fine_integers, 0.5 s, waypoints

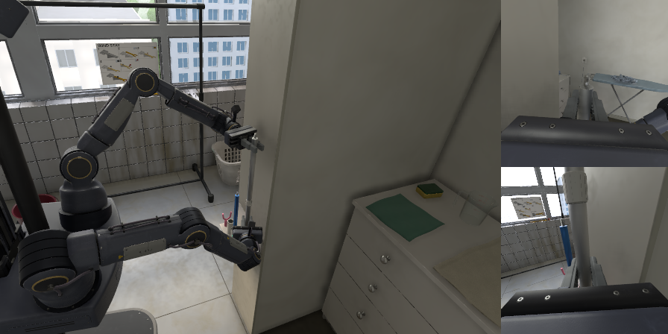R 635 162 808, 22 97 -9, 98 -22 0, 19. L 639 129 1161, 41 -91 0, -91 -41 0, 19. Base. Camera 344 -795 1715, 24 80 -55, 97 -24 7
63455,16195,80828,-14448,-11563,-13152,1890,63897,12871,116075,15197,-9781,15102,1883,0,0,0

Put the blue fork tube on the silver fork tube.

63417,16194,80917,-14349,-11631,-13091,3390,63879,12870,116095,15169,-9780,15090,3783,-3,17,-4
